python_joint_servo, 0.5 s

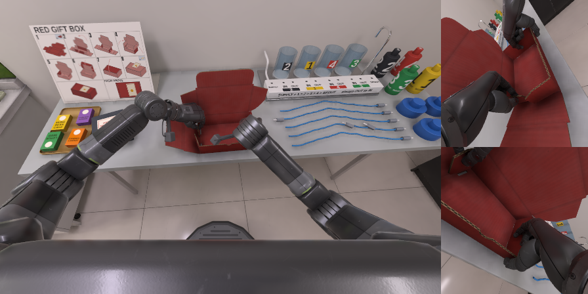R joints 24 15 -44 110 -8 -97 32, 442 -111 897, 3 -29 -96, 100 7 1, 36, tips 15 11 124, 16 80 126, 6 44 74, -10 41 67, -22 39 59. L joints 40 35 -50 96 62 -56 -30, 490 91 907, 21 -3 -98, -36 93 -11, 0, tips 12 -45 123, 16 -55 126, 6 -45 63, -10 -43 56, -22 -42 51. Torso joints 378. Base. Head 0 58. Camera 58 1 1456, 53 0 -85, 0 -100 0
right.servo_j([0.422, 0.255, -0.762, 1.917, -0.141, -1.686, 0.558])
right.gripper.move(0.036)
right.move_thumb(0.015, 0.011, 0.124)
right.move_index(0.016, 0.080, 0.126)
right.move_middle(0.006, 0.044, 0.074)
right.move_ring(-0.010, 0.041, 0.067)
right.move_little(-0.022, 0.039, 0.059)
left.servo_j([0.700, 0.603, -0.867, 1.681, 1.082, -0.976, -0.530])
left.gripper.move(0.000)
left.move_thumb(0.012, -0.045, 0.123)
left.move_index(0.016, -0.055, 0.126)
left.move_middle(0.006, -0.045, 0.063)
left.move_ring(-0.010, -0.043, 0.056)
left.move_little(-0.022, -0.042, 0.051)
torso.move(0.378)
base.move(0.000, 0.000, 0.000)
head.move(0.000, 1.013)

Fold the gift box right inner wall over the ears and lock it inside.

right.servo_j([0.432, 0.266, -0.790, 1.899, -0.161, -1.696, 0.526])
right.gripper.move(0.034)
right.move_thumb(0.015, 0.015, 0.124)
right.move_index(0.014, 0.082, 0.125)
right.move_ring(-0.010, 0.040, 0.066)
right.move_little(-0.021, 0.039, 0.059)
left.servo_j([0.695, 0.600, -0.875, 1.662, 1.084, -0.977, -0.541])
left.move_thumb(0.024, -0.078, 0.103)
left.move_index(0.024, -0.020, 0.104)
left.move_middle(0.006, -0.044, 0.063)
left.move_little(-0.021, -0.042, 0.051)
